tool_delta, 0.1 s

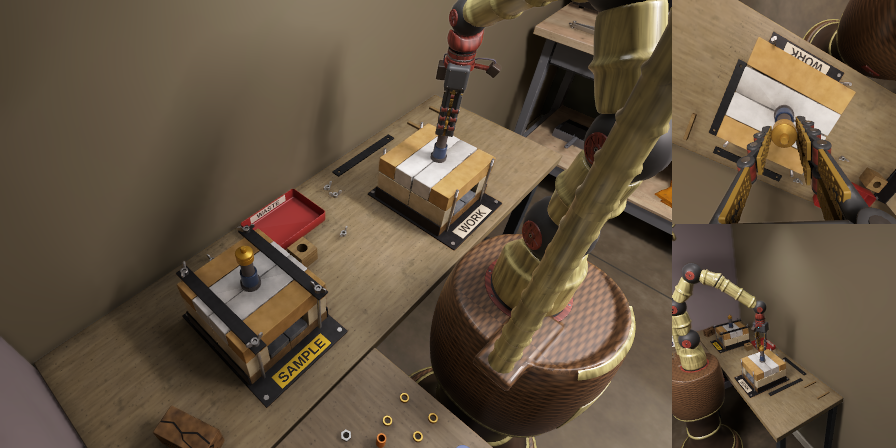R 288 714 1000, 0 100 0, -24 0 -97, 34. Base. Camera 981, 0 74 67, 100 0 0

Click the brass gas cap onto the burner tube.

R501501506500500500489 B500500500
